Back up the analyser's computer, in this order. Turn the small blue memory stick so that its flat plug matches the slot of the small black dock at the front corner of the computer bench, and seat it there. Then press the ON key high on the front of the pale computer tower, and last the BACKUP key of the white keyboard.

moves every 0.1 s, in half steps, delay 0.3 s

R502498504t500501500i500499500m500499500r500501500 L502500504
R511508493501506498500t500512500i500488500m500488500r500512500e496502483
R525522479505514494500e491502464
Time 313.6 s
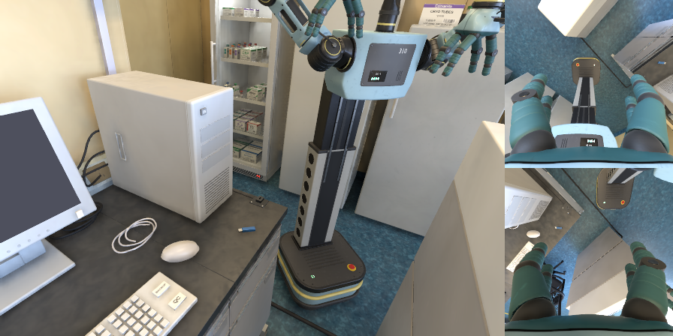C530 R554508447500600500596500527112t519434631i519566631m481566631r481434631e515480507 L635525429499600500404500472112t519566631i519434631m481434631r481566631e692483478

R544544461508526488500t500511500i500489500m500489500r500511500e488504440
R558566444511538483500t500511499i500490499m500490499r500510499e493500428
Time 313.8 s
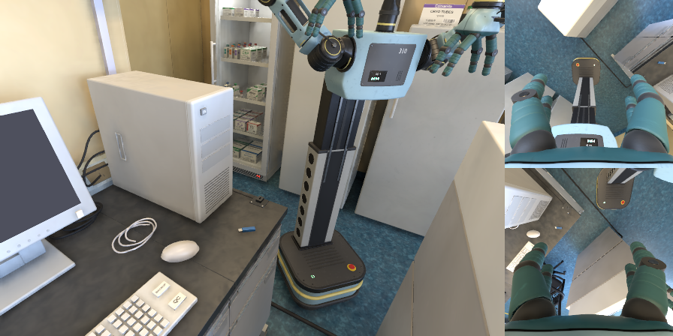C530 R554508447500600500596500527112t519435631i519565631m481565631r481435631e515480507 L635525429500600500404500472112t519566631i519434631m481434631r481566631e692483478

R565586432512548479500t500511500i500489500m500489500r500511500e498502422
R569600428514556478500t500511500i500489500m500489500r500511500e499508418
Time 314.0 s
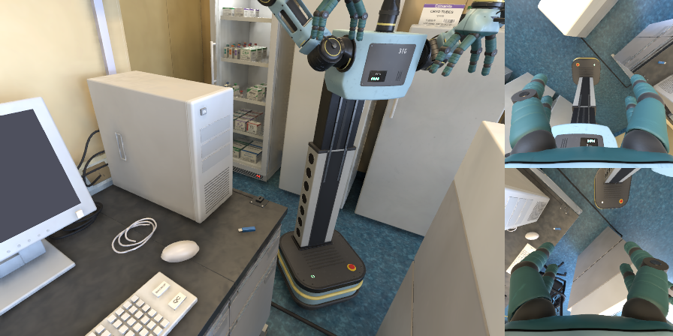C530 R557510445502600502597498523095t519445631i519556632m481556632r481444632e515480505 L635525429500600500404500472112t519566631i519434631m481434631r481566631e692483478

R568612426515560476500t500512500i500489500m500489500r500511500e504508422
R564620431515562476500t500512500i500489500m500489500r500511500e507508427
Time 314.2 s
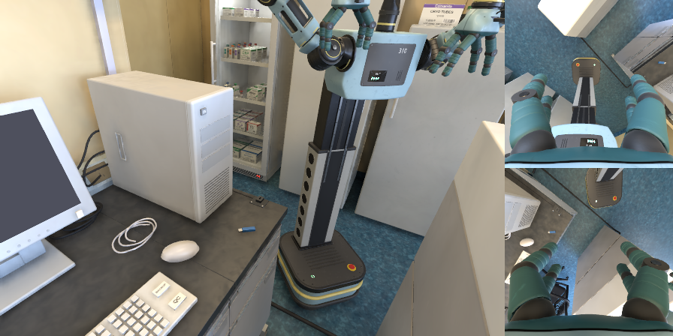C530 R562516440507600505599492511083t519451631i519550631m481550631r481450631e514480499 L635525429500600500404500472112t519566631i519434631m481434631r481566631e692483478

R554626436514566478500t500512500i500489500m500489500r500511500e510508432 L502498504
R548632441511566478500t500512500i500488500m500488500r500512500e513508438
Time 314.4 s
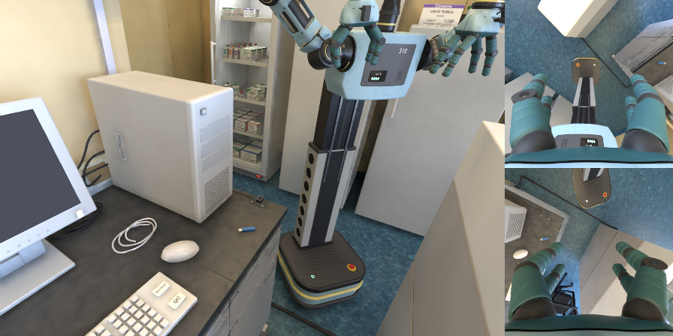C530 R568525433514599508599486494070t519458631i519544631m481544631r481456631e514479492 L635525429500600501404500472112t519566631i519434631m481434631r481566631e692483478

R538638446511568478500t500507500i500488500m500488500r500512500e515508442
R530642452511570478500t500505500i500490500m500490500r500507500
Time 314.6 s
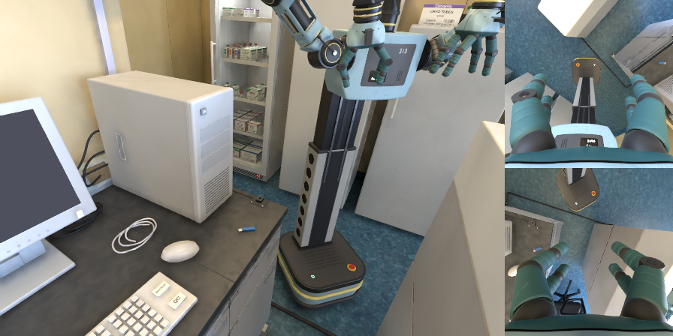C530 R574536427522597510595481475056t519466631i519538631m481538631r481462631e515480485 L635525429500600501404500472112t519566631i519434631m481434631r481566631e692483478

R520646462511572481500t500504500r500506500
R510646469511572481500t500504499i500495499m500495499r500505499
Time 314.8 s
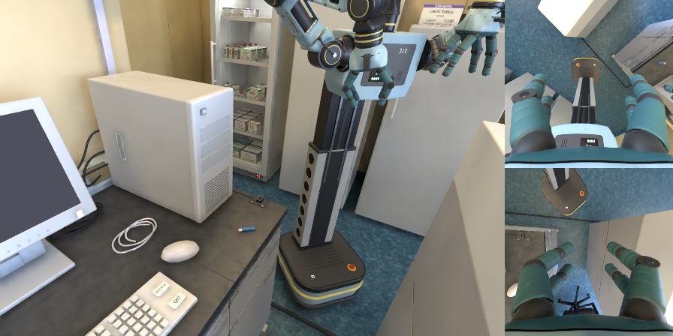C530 R578547422530595509587477456042t519473631i519531632m481531632r481469632e517480479 L635525429500600500404500472112t519566631i519434631m481434631r481566631e692483478

R502646479511572481500t500509497i500488496m500488496r500513496e514524444
R495644488510574482500t500501500i500499500m500499500r500502500e521524442
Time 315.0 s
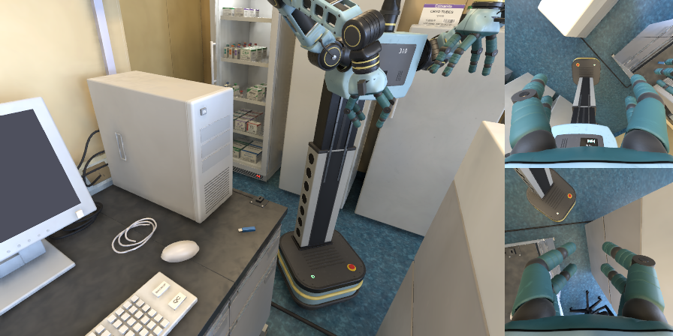C530 R581560417537593507574475438034t519475631i519525632m481525632r481474632e518481474 L635525429500600500404500472112t519566631i519434631m481434631r481566631e692483478

R486640498509574484500t500498501e515530445
R478636507507574485500e495552451
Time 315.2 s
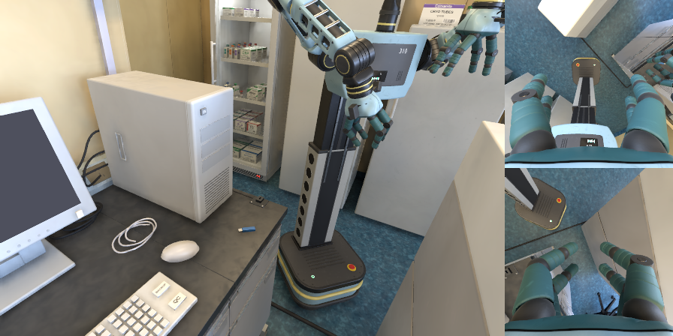C530 R582573414543590502558474423029t519478631i519523631m481523631r481477631e519483468 L635525429500600500404500472112t519566631i519434631m481434631r481566631e692483478

R472630518506574484500
R468624525504574485500r500499500
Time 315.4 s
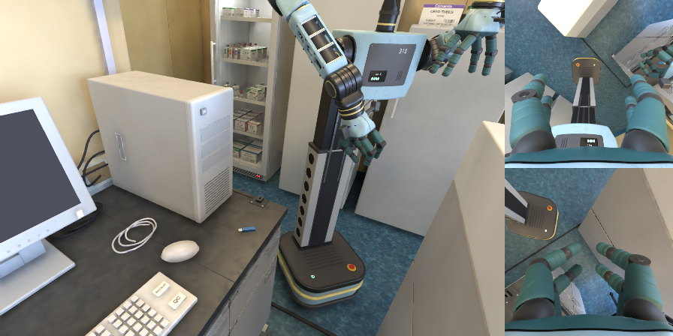C530 R581585413548588496539475411022t519481630i519519630m481519630r481481630e521485463 L634525429500600501404500472112t519566631i519434631m481434631r481566631e692483478

R466614531503574484500
R466604534502574486500
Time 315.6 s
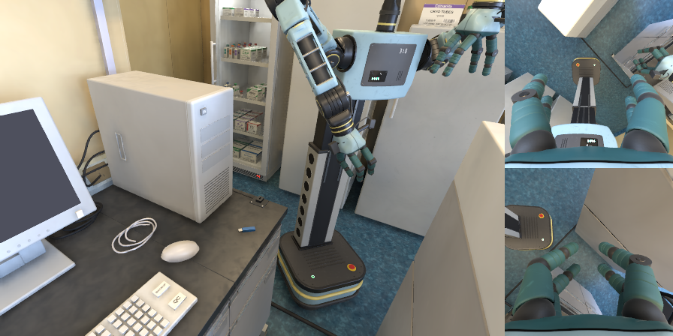C530 R580597413550586488518476405028t519478631i519522631m481522631r481478631e521489459 L635525429500600501404500472112t519566631i519434631m481434631r481566631e692483478

R466590534500574484500
R467576532497574485500
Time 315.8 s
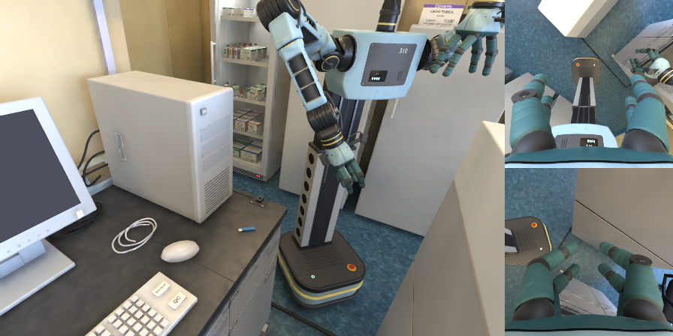C530 R577607415551583478495477403028t519478631i519522631m481522631r481478631e517497456 L635525429500600501404500472112t519566631i519434631m481434631r481566631e692483478

R467562530493574486500e439622575
R466550524492574488500
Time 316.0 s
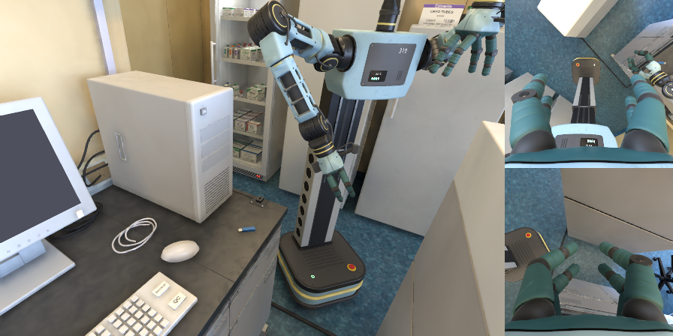C530 R574616417549581468473479406029t519478631i519522631m481522631r481478631e512506457 L634525429500600501404500472112t519566631i519434631m481434631r481566631e692483478

R465538517489572488500
R461526509488572490500e475630641
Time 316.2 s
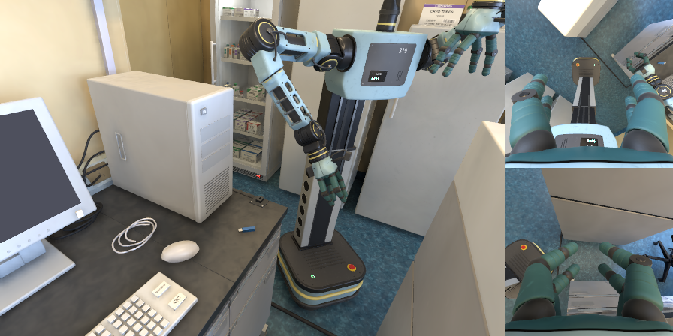C530 R571623419545579457453480414029t519478631i519522631m481522631r481478631e506517462 L635525429500600501404500472112t519566631i519434631m481434631r481566631e692483478

R456516502487572491500e496634659
R451508495485572493500e524636667
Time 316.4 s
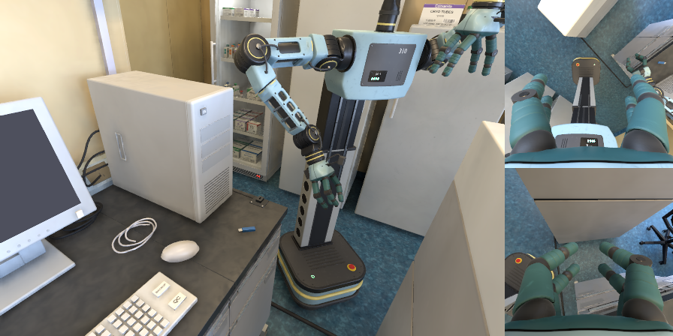C530 R569626420539576449439480423029t519478631i519522631m481522631r481478631e501527469 L635525429500600501404500472112t519566631i519434631m481434631r481566631e692483478

R444502492484572494500e553634666
R439498488483572496500e584630658
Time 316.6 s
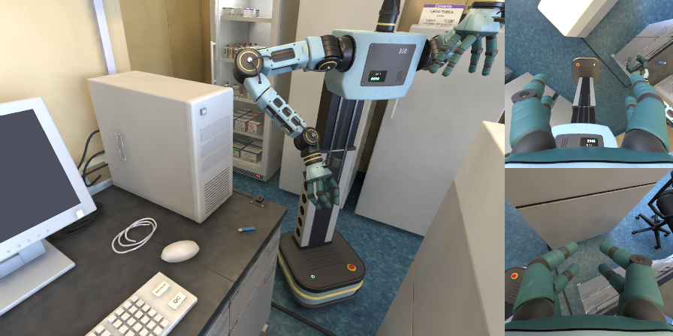C530 R565629420527573437420481443029t519478631i519522631m481522631r481478631e498537480 L635525429500600501404500472112t519566631i519434631m481434631r481566631e692483478

R432494487481574497500e610622643
R428490489483574499500e620608612
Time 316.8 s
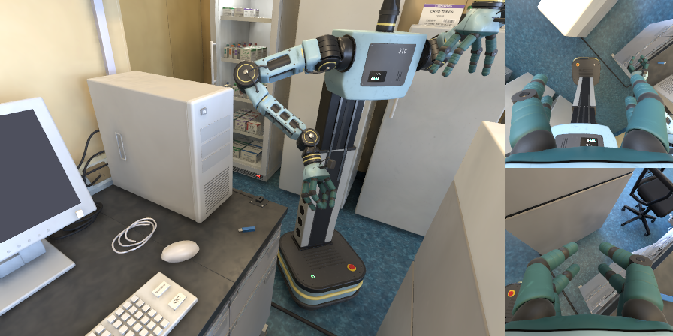C530 R560630420515570430410481462029t519478631i519522631m481522631r481478631e499549494 L634525429500600501404500472112t519566631i519434631m481434631r481566631e692483478

R424488491483574499500e618590577
R420490492484574500500e623582552
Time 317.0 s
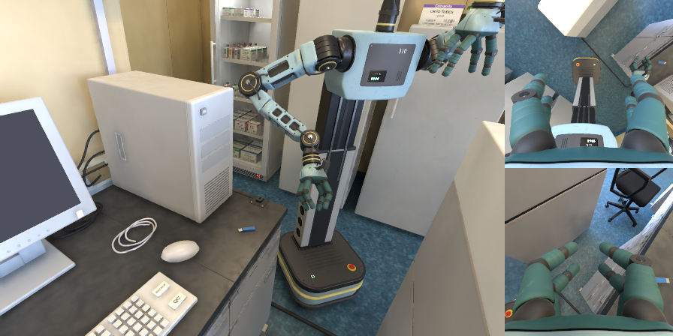C530 R554630418501566425403481483029t519478631i519522631m481522631r481478631e504560508 L635525429500600501404500472112t519566631i519434631m481434631r481566631e692483478

R416492497486576501500
R415494501487576500500
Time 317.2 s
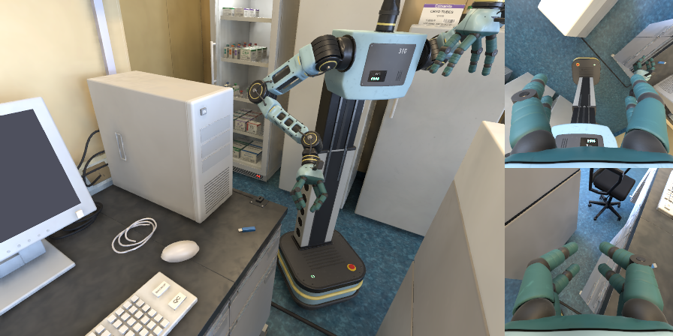C530 R548629417485562423402482505029t519478631i519522631m481522631r481478631e514569518 L635525429500600501404500472112t519566631i519434631m481434631r481566631e692483478

R418498507490576499500e616562491
R420502511493576496500e609556474
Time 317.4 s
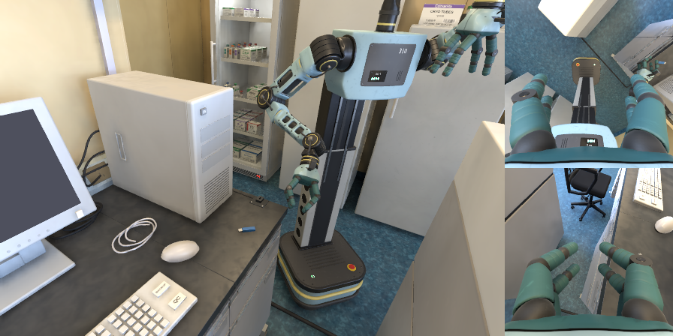C530 R540628416468559426405483527029t519478631i519522631m481522631r481478631e524576523 L635525429500600501404500472112t519566631i519434631m481434631r481566631e692483478

R427508512495576493500e596550455
R431514510495574490500e576544438
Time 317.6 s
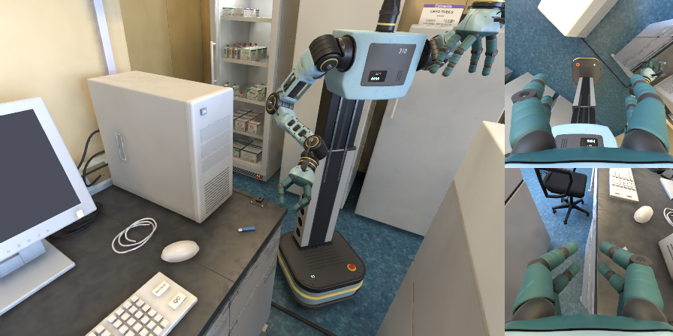C530 R532628416453557433413485548029t519478631i519522631m481522631r481478631e533581525 L635525429500600501404500472112t519566631i519434631m481434631r481566631e692483478

R435518503493572489500e574540422
R440520494495570488500e578536408
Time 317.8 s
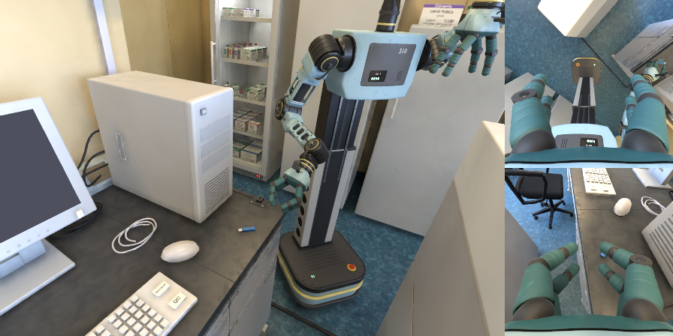C530 R525628417440557444426487566029t519478631i519522631m481522631r481478631e542586524 L635525429500600501404500472112t519566631i519434631m481434631r481566631e692483478

R451518487493562486500
R462512480493550486500
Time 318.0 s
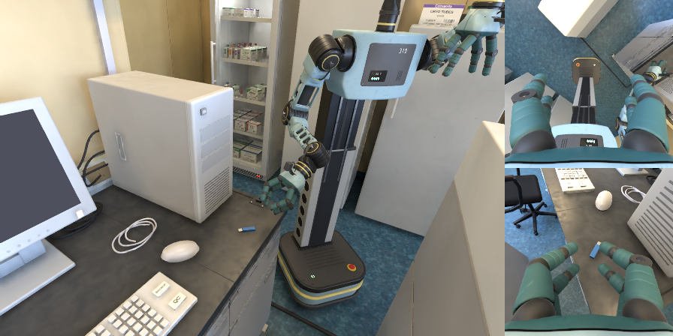C530 R518630418431558457442490581029t519478631i519522631m481522631r481478631e549590519 L635525429500600501404500472112t519566631i519434631m481434631r481566631e692483478

R470506480493536489500
R479502482494526492500e519504443
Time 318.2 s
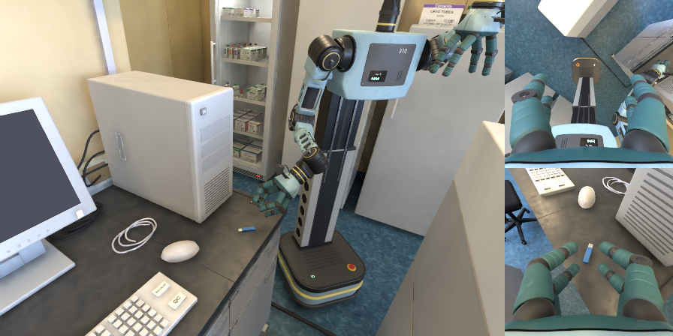C530 R514631418426559467455493589029t519478631i519522631m481522631r481478631e555593512 L635525429500600500404500472112t519566631i519434631m481434631r481566631e692483478

R486500488495516496500e520502462
R494498495e522500477
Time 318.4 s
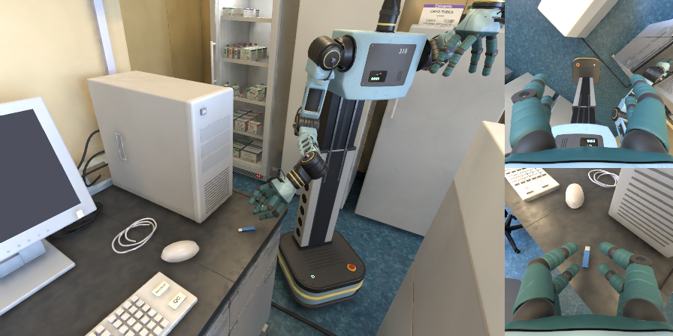C530 R510633416425562478469496595029t519478631i519522631m481522631r481478631e559595505 L635525429500600501404500472112t519566631i519434631m481434631r481566631e692483478

Re516500487
hold
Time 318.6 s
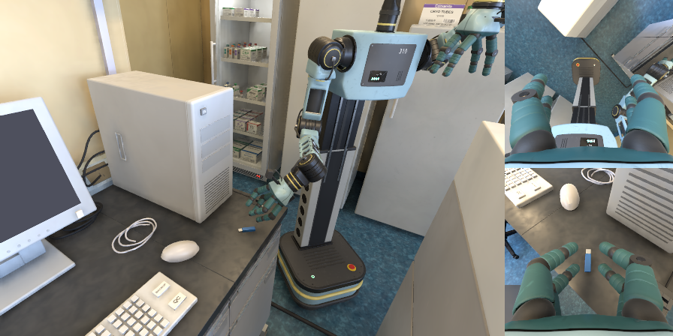C530 R508633414425564484478499597029t519478631i519522631m481522631r481478631e561595499 L635525429500600501404500472112t519566631i519434631m481434631r481566631e692483478

hold
hold
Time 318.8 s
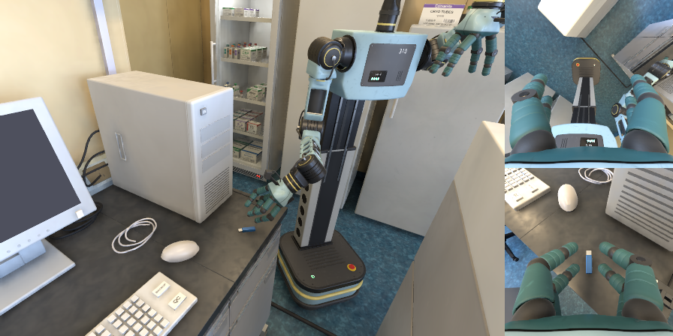C530 R507633414425564486481500598029t519478631i519522631m481522631r481478631e563596497 L635525429500600501404500472112t519566631i519434631m481434631r481566631e692483478

hold
hold
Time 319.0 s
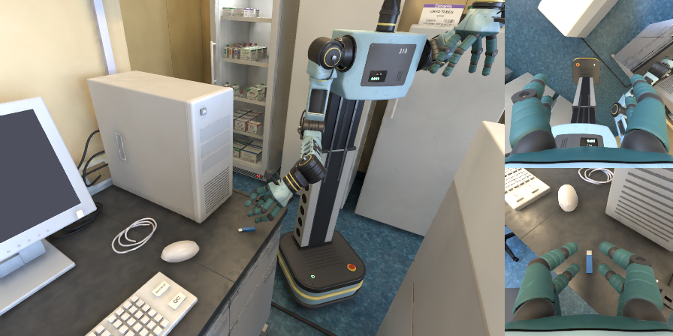C530 R507633413425564486481500598029t519478631i519522631m481522631r481478631e564596497 L635525429500600501404500472112t519566631i519434631m481434631r481566631e692483478

R502496504
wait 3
R496512502
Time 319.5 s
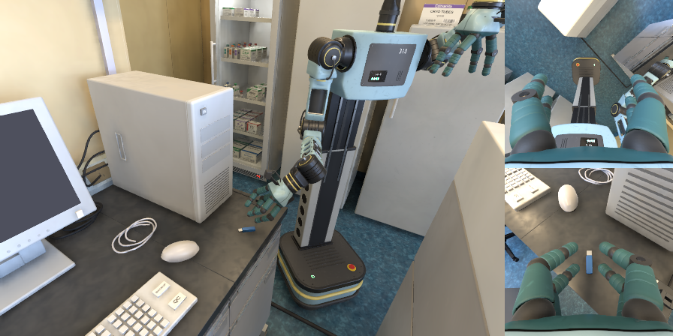C530 R507633413425564486481500598029t519478631i519522631m481522631r481478631e564596497 L635525429500600501404500472112t519566631i519434631m481434631r481566631e692483478

R492526501
R489540501
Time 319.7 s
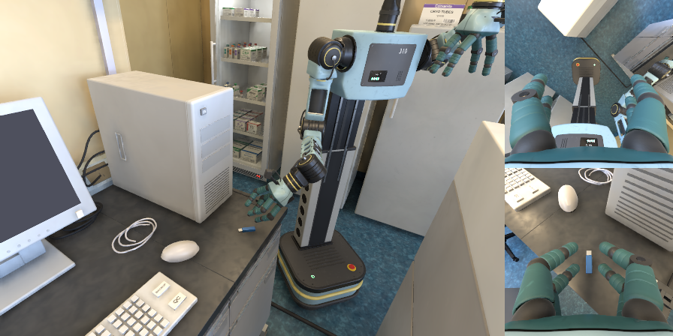C530 R507633414425564486481500598029t519478631i519522631m481522631r481478631e564596497 L635525429500600501404500472112t519566631i519434631m481434631r481566631e692483478

R490548502e506500490
R495548503e517500486
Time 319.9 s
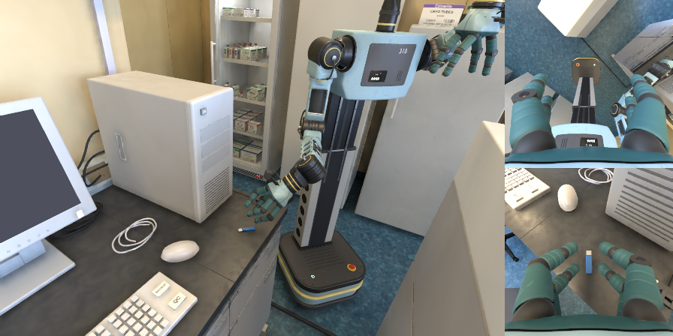C530 R506634414424564486481500598029t519478631i519522631m481522631r481478631e564596497 L635525429500600501404500472112t519566631i519434631m481434631r481566631e692483478

R500544503
R503534503
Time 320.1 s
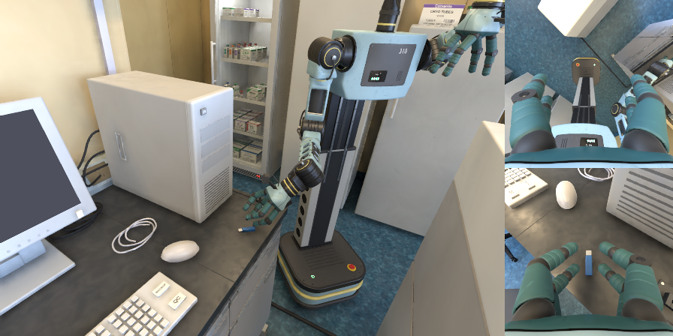C530 R505638413424564486481500598029t519478631i519522631m481522631r481478631e563596496 L635525429500600501404500472112t519566631i519434631m481434631r481566631e692483478

R503524503
hold
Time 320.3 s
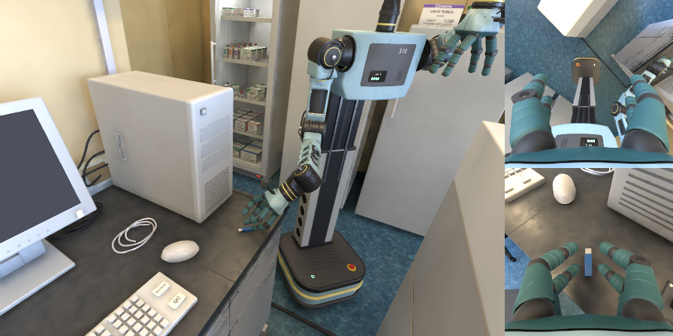C530 R504642413424564486481500598029t519478631i519522631m481522631r481478631e564596495 L634525429500600501404500472112t519566631i519434631m481434631r481566631e692483478

hold
hold
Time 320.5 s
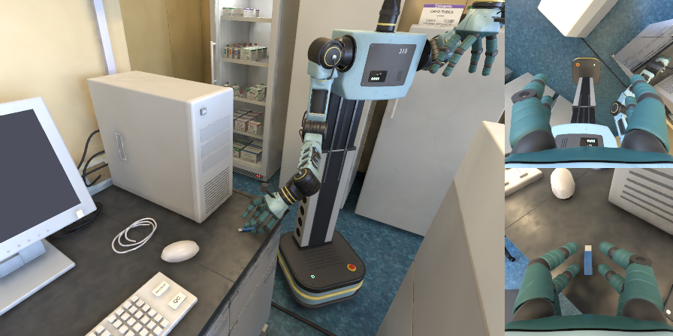C530 R505645413424564486481500598029t519478631i519522631m481522631r481478631e565596494 L635525429500600501404500472112t519566631i519434631m481434631r481566631e692483478

Rt500505500i500494500m500495500r500505500
hold
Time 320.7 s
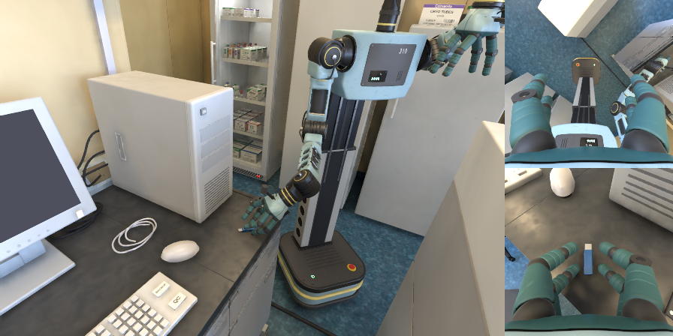C530 R505646413424564486481500598029t519478631i519522631m481522631r481478631e565596494 L635525429500600501404500472112t519566631i519434631m481434631r481566631e692483478

Rt500505500i500494500m500494500r500505500
Rt500505500i500494500m500494500r500505500
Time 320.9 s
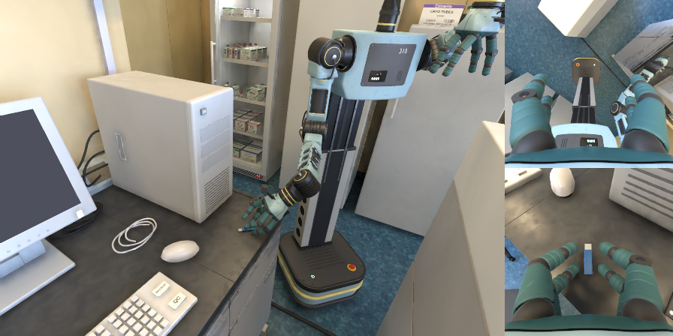C530 R505646414424564486481500598028t519478631i519522631m481522631r481478631e565595494 L635525429500600501404500472112t519566631i519434631m481434631r481566631e692483478

Rt500505500i500494500m500494500r500505500
Rt500505500i500494500m500493500r500505500
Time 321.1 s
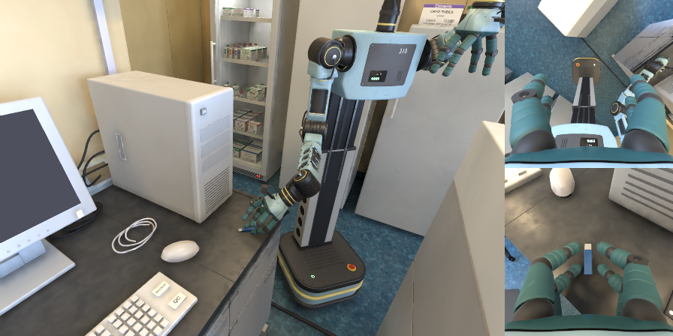C530 R505646414424564486481500598022t519481631i519519631m481521631r481480631e565596494 L635525429500600501404500472112t519566631i519434631m481434631r481566631e692483478

Rt500505500i500494500m500493499r500505500
R500502500498500499500t500505500i500494500m500493499r500505500
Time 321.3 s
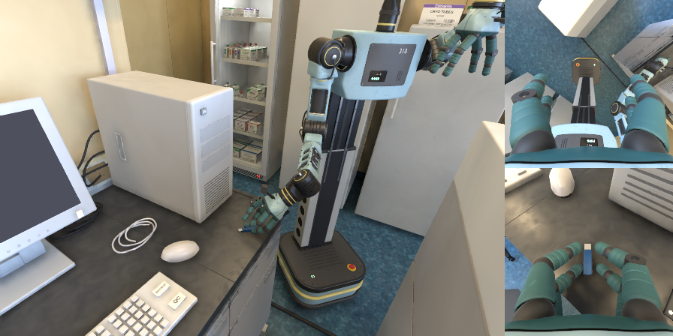C530 R505646414424564486481499598014t519484631i519515631m481519632r481484631e565596494 L635525429500600501404500472112t519566631i519434631m481434631r481566631e692483478

Rt500505500i500494500m500492499r500505500
Rt500505500m500497499r500500499
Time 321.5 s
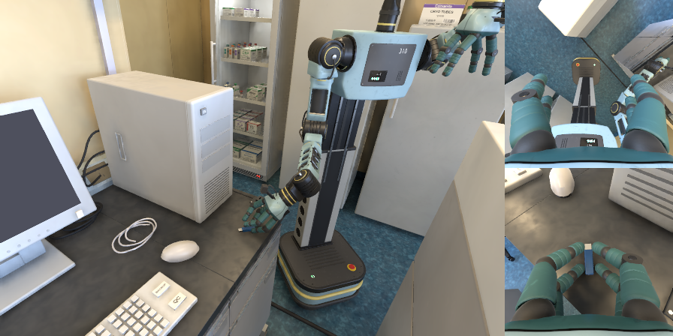C530 R505646414424564486481499598008t519488631i519511631m481517632r481486631e565596494 L635525429500600501404500472112t519566631i519434631m481434631r481566631e692483478

Rt500503499i500495498m500493498r500506498
Rt500510494i500484491m500480491r500518491
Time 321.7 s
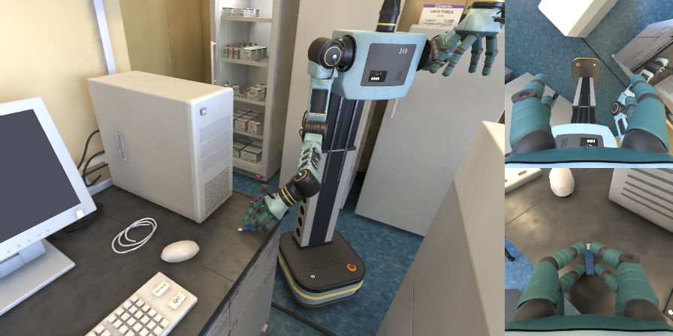C530 R505646414424564486481500598001t519491631i519508631m481516632r481488632e565596494 L635525429500600501404500472112t519566631i519434631m481434631r481566631e692483478

R500500500t500512493i500480488m500476489r500523489
R502496501t500505497i500490495m500486494r500512495
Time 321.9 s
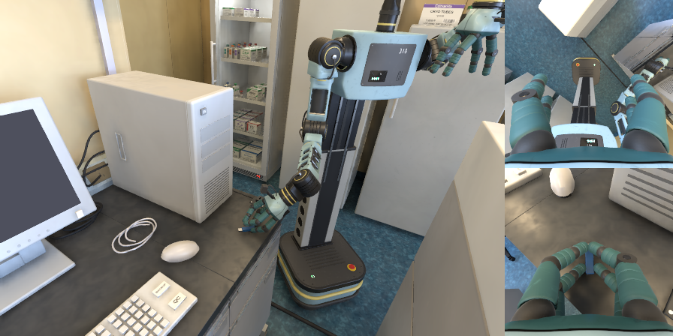C530 R505646414425564486481500598000t519492632i519506632m481515632r481488632e565596494 L635525429500600501404500472112t519566631i519434631m481434631r481566631e692483478

R502486501t500500499i500498498m500493497r500505498
R500472503
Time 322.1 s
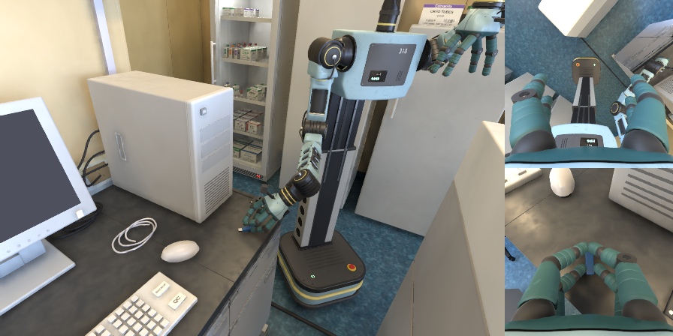C530 R505646414425564486481500598000t519494630i519505631m481514632r481489631e565596494 L635525429500600501404500472112t519566631i519434631m481434631r481566631e692483478

R500462503t500500499i500498499
R502462504t500501500i500498499m500493498
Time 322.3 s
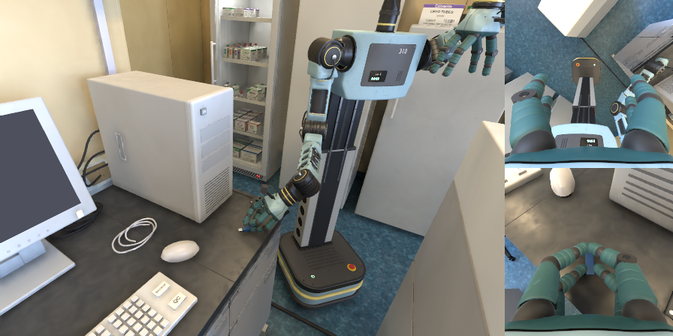C530 R505646413425564486481500598000t519494630i519505630m481514632r481490631e565596494 L635525429500600501404500472112t519566631i519434631m481434631r481566631e692483478

R500470503
hold
